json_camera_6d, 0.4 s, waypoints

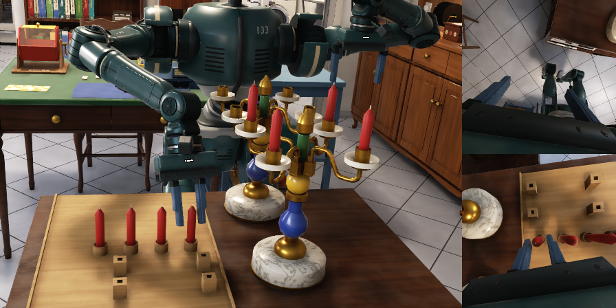R -75 120 989, 9 100 -4, -94 7 -34, 31. L 319 -195 1364, -7 93 36, -98 0 -19, 110. Base. Camera 543, 7 -93 -36
{"right": {"position": [-0.075, 0.120, 0.989], "rotation": [0.335, -0.065, -0.940, -0.938, 0.074, -0.340], "gripper": 0.031}, "left": {"position": [0.319, -0.195, 1.364], "rotation": [0.178, 0.367, -0.913, -0.982, 0.005, -0.190], "gripper": 0.110}, "base": [0.000, 0.000, 0.000]}

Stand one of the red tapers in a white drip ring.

{"right": {"position": [-0.073, 0.133, 0.987], "rotation": [0.335, -0.068, -0.940, -0.938, 0.074, -0.339], "gripper": 0.031}, "left": {"position": [0.319, -0.195, 1.364], "rotation": [0.178, 0.367, -0.913, -0.982, 0.004, -0.190], "gripper": 0.110}, "base": [0.000, 0.000, 0.000]}
